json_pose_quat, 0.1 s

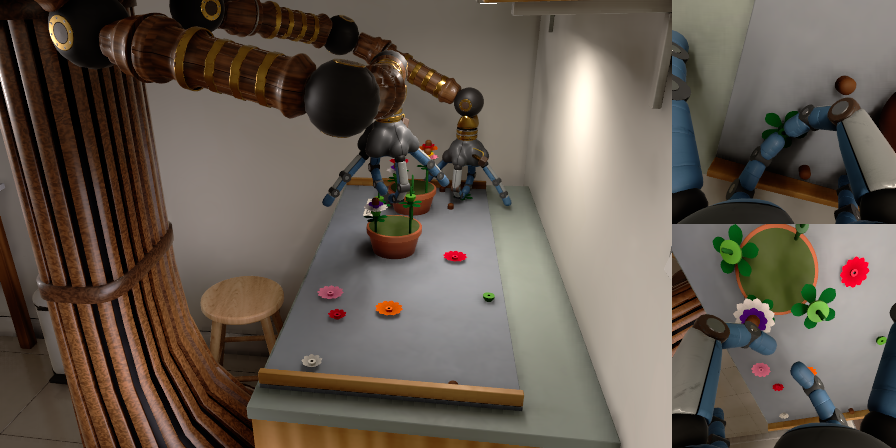R 552 63 1020, 0 0 -100, 49 -87 0, 31, tips 0 -25 162, 144 0 159, 0 26 162, -145 0 158. L 749 497 858, 0 0 -100, -39 -92 0, 8, tips 0 14 162, 133 0 168, 0 -13 162, -133 0 167. Base. Camera 631 -1174 1511, -15 90 -41, 99 15 -3
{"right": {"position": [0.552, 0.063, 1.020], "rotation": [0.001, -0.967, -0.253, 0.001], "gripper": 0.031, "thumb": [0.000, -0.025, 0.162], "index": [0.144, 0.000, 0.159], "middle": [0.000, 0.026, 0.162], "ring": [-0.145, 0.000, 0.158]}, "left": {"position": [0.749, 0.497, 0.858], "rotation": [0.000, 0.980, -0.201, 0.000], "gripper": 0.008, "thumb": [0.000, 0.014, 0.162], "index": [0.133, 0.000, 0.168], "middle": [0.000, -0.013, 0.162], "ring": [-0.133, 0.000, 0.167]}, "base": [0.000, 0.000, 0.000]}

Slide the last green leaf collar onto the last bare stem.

{"right": {"position": [0.591, 0.027, 1.007], "rotation": [0.001, -0.968, -0.252, 0.001], "thumb": [0.000, -0.025, 0.163], "index": [0.146, 0.000, 0.158], "ring": [-0.146, 0.000, 0.157]}, "left": {"position": [0.743, 0.502, 0.886], "rotation": [0.000, 0.984, -0.179, 0.001], "gripper": 0.000, "thumb": [0.000, 0.011, 0.160], "index": [0.125, 0.000, 0.173], "middle": [0.000, -0.010, 0.160], "ring": [-0.125, 0.000, 0.172]}}
